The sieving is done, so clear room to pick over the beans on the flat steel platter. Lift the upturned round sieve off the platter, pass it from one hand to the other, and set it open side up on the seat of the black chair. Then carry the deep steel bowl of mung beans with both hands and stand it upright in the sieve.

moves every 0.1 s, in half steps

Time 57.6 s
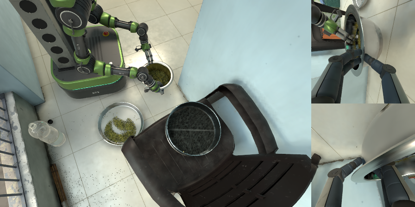C566 R528789415548582530460490591000t500490644i512506646m488507646e409725419 L506780466531546417484589543000t500506645i512490646m488490646e408726525

R528408461 L525410461494498498500
R533406455 L530408455494496498500
R538404448 L534408450492496497500
R541404444 L537406445492496497500
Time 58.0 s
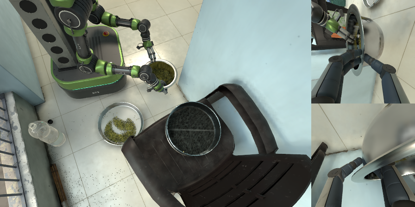C566 R533775408548582531459490590000t500490644i512506646m488507646e413726420 L510766459533543416485590540000t500506645i512490646m488490646e412726523

R544404440498498499500 L538406441491496495500
R544402438 L538404438491496495500
R540400435 L536402437491496495500
R539396434 L535398436491496495500
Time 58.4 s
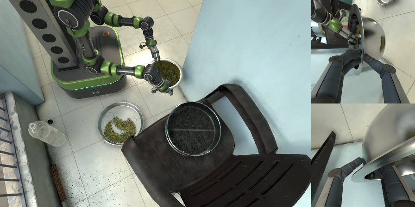C566 R540759398548582531458490590000t500490644i512506646m488507646e423727419 L517750449536538415486593535000t500506644i512491646m488490646e419725520

R534392433 L532394436491496495500
R530388432500498500500 L526390434491496495500
R527386432 L520386435489496494500
R522384433 L515384435489494494500
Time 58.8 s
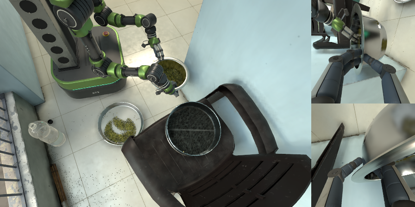C566 R545742387548582532457490590000t500490644i512506646m488507646e436726414 L522733438539532414487595530000t500506644i512491646m488490646e427722515

R517380432 L512382436489494494500
R512378433498498499500 L508380438491494495500
R509376433 L504378437491496495500
R505376435 L500378439491496495500
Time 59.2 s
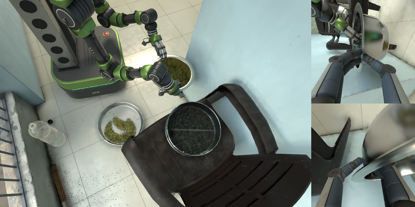C566 R547723376547582532456490589000t500491644i512506646m488507646e449723407 L523714427542527413489596524000t500505644i512491646m488490646e433719508

R502376436 L495376438489496494500
R498376435500500500500 L494376437489496494500t500480489i500516493m500516492
R496376434500498500500 L491376437489494494500
R498376430 L493378434489494494500
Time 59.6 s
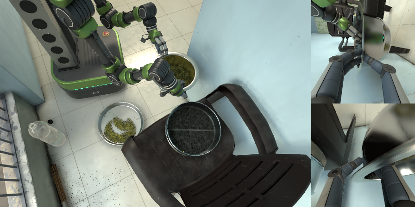C566 R547703366547582533455490589000t500491644i512506646m488507646e462717396 L523694416545521413491598519000t500505644i512491646m488490646e440714500

R501380424 L495382428489494494500
R505388418 L500388422489494494500
R509396411500498500500 L502396413489496494500
R515406403 L508406405489494494500
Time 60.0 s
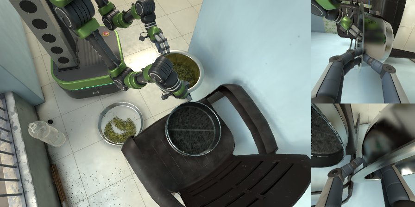C566 R548685353547582533454490588000t500491644i512506646m488507646e472706382 L523676403548515414493599513000t500505644i512491646m488490646e446707490

R520416396 L513418399489494494500
R525432390 L521432392491494493500
R528446385497500500500 L523446386491496493500
R535464383 L527464381491498493500
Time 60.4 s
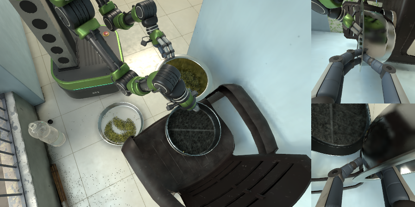C566 R551673335546582534453490588000t500491644i512507646m488507646e478693369 L527665386552509415495600508000t500505644i512491646m488491646e451697478

R540480384498498499500t500517491i500482491m500482491 L526478378491498493500
R541494385 L533492383491496493500
R543502389 L539500388492496494500
R542506394 L540506394492496494500
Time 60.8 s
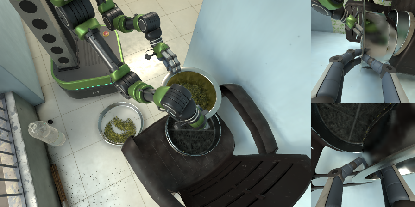C566 R558672316545582535452490587000t500491644i512506646m488507646e481681359 L532663366553504415498600504000t500505644i512491647m488491646e453686469

R541510398 L537508397492496494500
R537512404 L534512407
R534514415498500499500 L531514415494498495500
R526516434 L523516434494498495500
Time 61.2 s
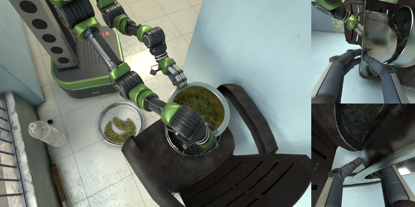C566 R565674300545582535451490587000t500490644i512506646m488507646e482669352 L538666349554500416500600500000t500505644i512490647m488490646e455673460

R517518452 L517518455
R508514473 L508514476
Lt500481490m500517491
hold
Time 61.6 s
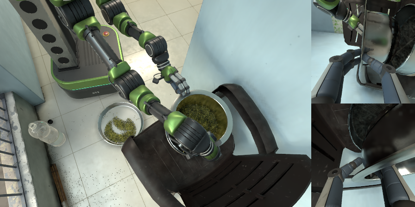C566 R567677293545582535451490587000t500490644i512506646m488507646e482664350 L541669343555498416501600499000t500505644i512490647m488490646e456665457

hold
hold
R499514502503500500500 L498506503
R498534503504500501500 L498518503
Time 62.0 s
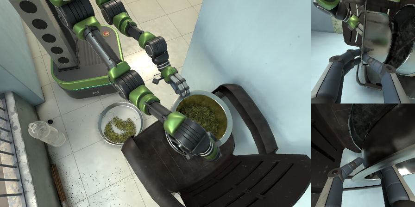C566 R567679293545582535451490587000t500491644i512506646m488507646e482664350 L541670343555498416501600499000t500505644i512490647m488490646e456665457

R498554503509500502500 L498530503
R498562503509502502500 L498536503
R495564504512502501500 L498540503
R495564504512502501500 L498540503
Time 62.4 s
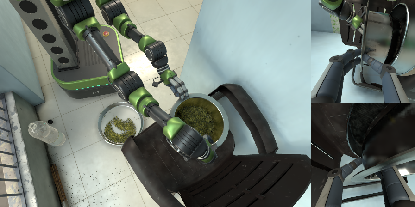C566 R567689294544580540452484586000t500490644i512506646m488507646e481667351 L541676343555498416501600499000t500505644i512490647m488490646e456666457

R495562504512500501500 L498542503
R496556505510500503500 L496536502
R496544505509500502500 L496530502
R496532505507500501500 L498520503
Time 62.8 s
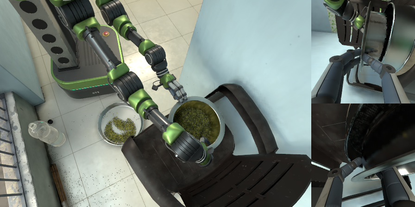C566 R567699294543578545452478585000t500490644i512506646m488507646e481668351 L540683342555498416501600499000t500504644i512490647m488490646e456667457

R496516502 L498510503t500483491i500517491m500518490
hold
hold
hold
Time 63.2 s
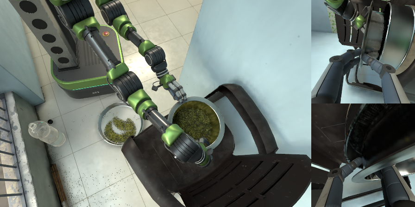C566 R566699294544577546451477584000t500491644i512506646m488507646e480667350 L540684342555498416502600499000t500504644i512490647m488489646e456667457

Lm500520489
hold
R499510504t500511495i500489495m500489495 L499500502t500490495i500511495m500513494
R499508504t500502499i500498499m500498499 Lt500498499i500502499m500502499
R499504504t500499500i500501500m500501500 Lt500501500i500499500m500499500
R499498504t500497500i500502500m500502500 Lt500503500i500498500m500498500
R499490504t500497500i500503500m500503500 Lt500504500i500497499m500497499
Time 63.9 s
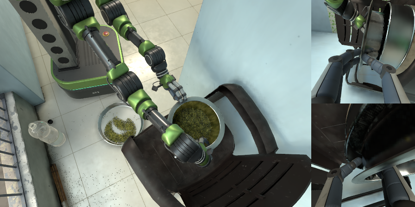C566 R566700294544577546452477584002t500489644i512508646m488508646e480668350 L540684343555498416502600499000t500505643i512488647m488487647e456667457

R498484503t500493500i500509500m500508500 Lt500509501i500494500m500494500
R499482502t500482501i500517500m500517500 Lt500521502i500486500m500486500
R501482498t500474500i500524500m500523500 Lt500525501i500488500m500489500
R501486496t500482501 L494498508t500524501m500493500
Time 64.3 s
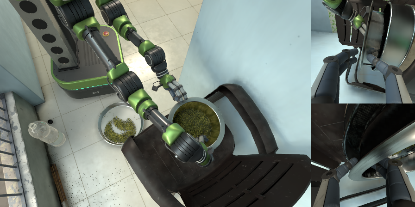C566 R567697295543577546452477584029t500476645i512522646m488522646e481667350 L540684343555497416502600498027t500522645i512478647m488477647e456667457

R503488492t500486501i500512500m500512500 L483498525t500509501
R505486491t500492501 L472500546t500499501
R505482491t500493500 L465500571500498500500t500494500
R505474491t500494500 L474500592500494500500t500495500
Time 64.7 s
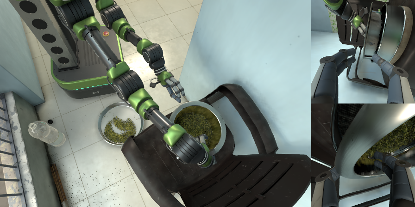C566 R568695293543577546452477584054t500463645i512533646m488533646e482663349 L537684348555498417502600499038t500529646i512475647m488475647e452679462

R503460492 L497502612500490500500
R503444492t500500501 L524506625502486501500
R503430492t500504500 L541508633502484501500
R501424498497502500500t500505500 L546508630502484501500
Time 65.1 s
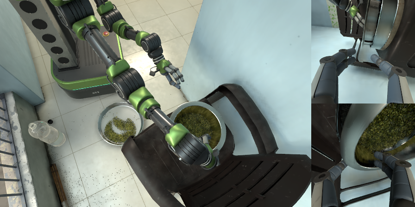C566 R568688291543577546452477584057t500459646i512533646m488534646e483656347 L539685368561499420501600500035t500527645i512475647m488475647e450694473

R494424518493506499500t500507499 L543506617502484501500
R485430539490508500500 L537504605502486501500
R476442563486510499500t500502500 L538506601502486501500
R467452591486510499500 L540506608502486501500
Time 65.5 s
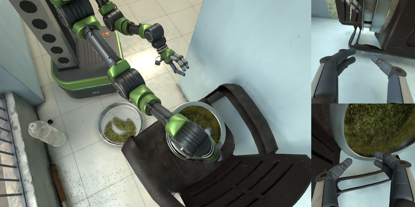C566 R567677296545580540455481587051t500465645i512533646m488534646e483662350 L546687386567501426500600501035t500527645i512475647m488475647e450700482

R460462616486510499500 L539504606502486501500
R454472631487510500500 L533504591502488501500
R453482636487508500500 L522502566502490501500
R450492636490506500500
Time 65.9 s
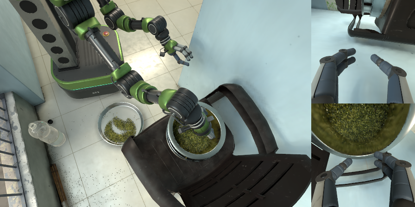C566 R561671315548583530461490591051t500465645i512533646m488534646e482681360 L553688402572502430499600502035t500527645i512475647m488475647e450704489

R448502635493504499500 L505498516
R447510633496504499500
R445516632497504500500
R445524629
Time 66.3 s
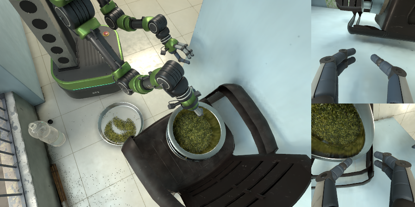C566 R552673337550583525464494593051t500465645i512533646m488534646e480694372 L553688404573502432499600502035t500527645i512475647m488475647e450704489

R445532627499502502500
R444544624499502502500
R445556617
R446572608499500502500
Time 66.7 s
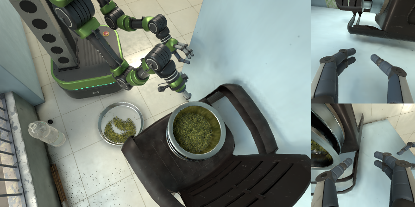C566 R544679357550584523466495594051t500465645i512533646m488534646e474706385 L553688404573502432499600502035t500527645i512475647m488475647e450704489

R453590590498502503500
R460608570
R470622545496504505500
R478630521496504505500
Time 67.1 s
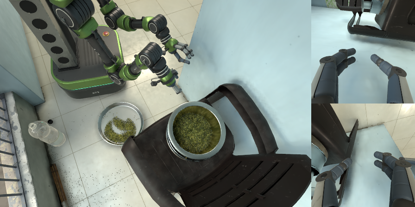C566 R537696370549585521467496594051t500465645i512533646m488534646e460718399 L553688404573502432499600502035t500527645i512475647m488475647e450704489

R483634502495506504500
R485636491495506504500
R484634482494506501500
R482632478496506502500
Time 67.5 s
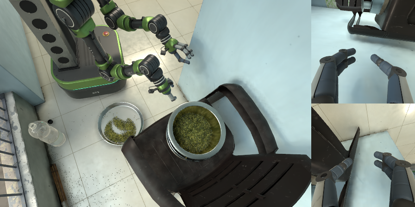C566 R534719369548586517470498595051t500465645i512533646m488534646e444724409 L553688404573502432499600502035t500527645i512475647m488475647e450704489

R480616480496506499500
R482594484
R487562487
R492534494
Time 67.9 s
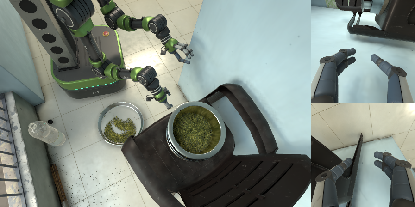C566 R532736366548586514473499596051t500465645i512533646m488534646e434726414 L553688404573502432499600502035t500527645i512475647m488475647e450704489

hold
hold
R500498500
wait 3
R500496500
hold
hold
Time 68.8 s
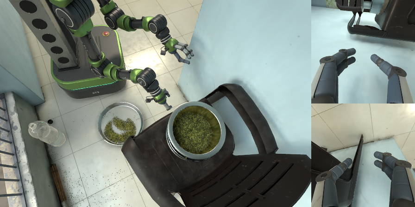C566 R532737366548586514473500596051t500465645i512533646m488534646e433726414 L553688404573502432499600502035t500527645i512475647m488475647e450704489

hold
R507496488
R516496477
R524496460499502502500
R527496450
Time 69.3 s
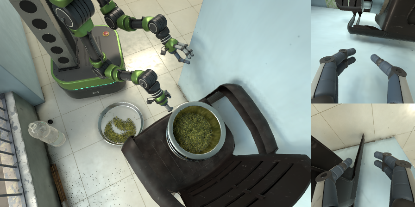C566 R534737362548587514473500596051t500465645i512533646m488534646e436726412 L553688404573502432499600502035t500527645i512475647m488475647e450704489

R531496438
R532496426t500498500
R534498420
R534498417t500496500 L497498500
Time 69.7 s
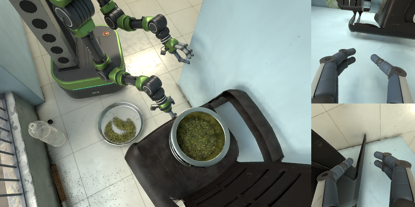C566 R539737352548587513474500597049t500468645i512533646m488534646e443724407 L553688404573502432499600502035t500527645i512475647m488475647e450704489

R534496417t500496500
R535496416t500495500
R534496415
R532496416
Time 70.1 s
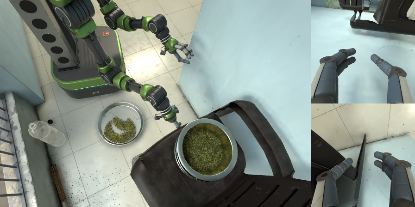C566 R544737339548587513474500597051t500466646i512533646m488534646e451721399 L553688404573502432499600502035t500527645i512475647m488475647e450704489

R532496416t500496500
R533496419t500496500
R531496425
R524494440
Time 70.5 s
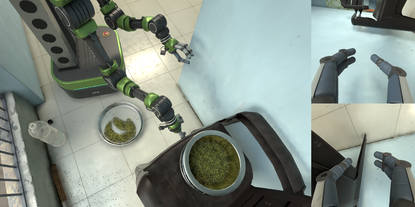C566 R549737326548587513474500597052t500464646i512533646m488534646e457717390 L553688404573502432499600502035t500527645i512475647m488475647e450704489

R507490478
R490484520
R473478560
R465474584t500501500
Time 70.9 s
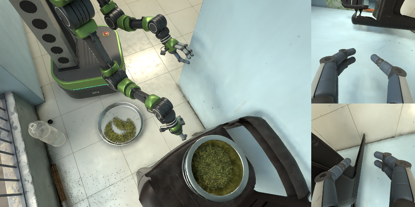C566 R549735326548587513474500597055t500462646i512533646m488534646e458716390 L553688404573502432499600502035t500527645i512475647m488475647e450704489

R465476584t500503500 L500498500
R470480571
R481488544
R490492523
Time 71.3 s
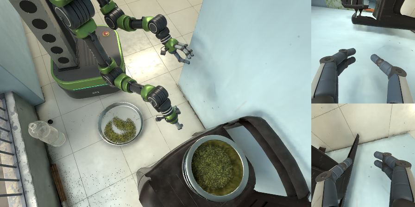C566 R544732338548587513474500597052t500464646i512533646m488534646e452720397 L553688404573502432499600502035t500527645i512475647m488475647e450704489

hold
hold
hold
hold
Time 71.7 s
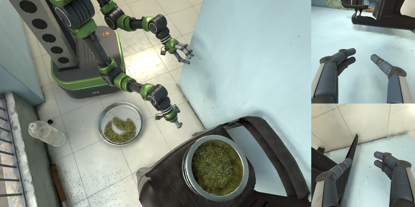C566 R544732339548587513474500596052t500465646i512533646m488534646e452720397 L553688404573502432499600502035t500527645i512475647m488475647e450704489

hold
hold
hold
hold
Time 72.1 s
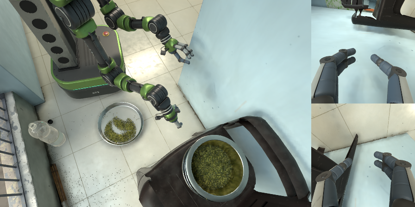C566 R544732339548587513474500596052t500465646i512533646m488534646e452720397 L553688404573502432499600502035t500527645i512475647m488475647e450704489

hold
hold
hold
hold
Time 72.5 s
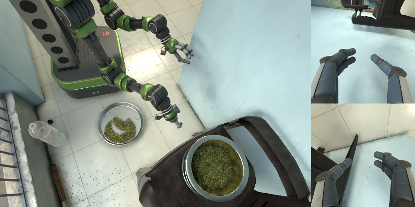C566 R544732339548587513474500596052t500465646i512533646m488534646e452720397 L553688404573502432499600502035t500527645i512475647m488475647e450704489

done
